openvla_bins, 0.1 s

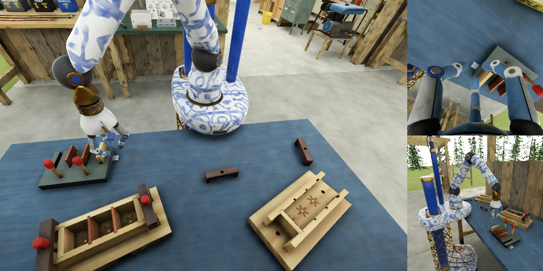R -296 35 583, -3 70 72, -98 14 -18, 33, tips 0 -24 146, 21 12 147, -21 12 147. Base. Camera 570, 4 -69 -72

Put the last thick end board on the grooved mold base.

114 126 134 129 130 131 58 128 128 128 128 128 128 128 128 128 128 128 128
